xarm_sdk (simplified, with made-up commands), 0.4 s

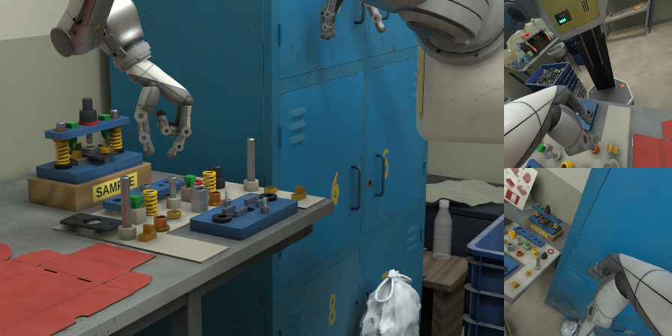R 288 -455 312, -10 12 -99, 94 -31 -14, 104, tips 9 -10 133, 25 112 135, 7 113 135, -11 113 131. L 546 26 154, 9 20 -98, 91 38 16, 10, tips 15 -30 134, 17 -67 135, 7 -47 80, -11 -44 71. Camera 89 1317 466, 22 -94 -25, -97 -23 -1
right.set_servo_cartesian([288.2, -455.3, 311.9, -172.0, -4.6, 70.8])
right.set_gripper_position(850)
right.move_thumb(8.8, -10.0, 133.1)
right.move_index(24.9, 112.2, 134.9)
right.move_middle(6.5, 112.7, 135.3)
right.move_ring(-11.4, 113.1, 131.3)
left.set_servo_cartesian([546.1, 25.7, 153.7, 170.9, -8.5, 113.7])
left.set_gripper_position(85)
left.move_thumb(15.2, -30.2, 133.8)
left.move_index(17.1, -66.8, 134.7)
left.move_middle(6.9, -46.9, 80.0)
left.move_ring(-10.7, -43.9, 71.0)

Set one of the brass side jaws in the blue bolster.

right.set_servo_cartesian([287.7, -456.0, 311.8, -172.0, -4.7, 70.9])
left.set_servo_cartesian([567.0, 37.3, 136.6, 179.0, -17.8, 74.2])
left.set_gripper_position(89)
left.move_thumb(15.6, -31.1, 134.5)
left.move_index(16.0, -69.6, 135.4)
left.move_middle(5.9, -46.8, 80.3)
left.move_ring(-10.7, -43.3, 71.6)
